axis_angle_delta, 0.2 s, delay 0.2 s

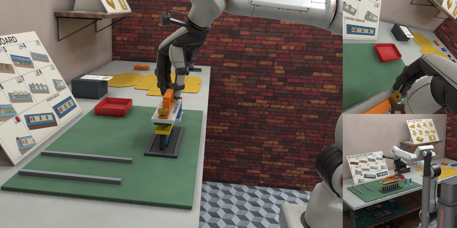R 542 -61 133, 0 0 -100, 58 -82 0, 29, tips 21 41 177, 34 91 178, 9 91 178, -14 57 94, -31 56 85. Base. Camera 439 895 368, 10 -95 -30, -99 -12 4

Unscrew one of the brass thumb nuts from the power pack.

position: 0.1 0.0 0.0; rotation: 0.10 -0.06 0.99 3.9; gripper: 1.9; thumb: 0.0 0.6 -0.1; index: -0.1 -0.3 0.0; middle: 0.0 -0.5 0.0; ring: 0.0 0.0 -0.1; little: 0.1 0.1 -0.1
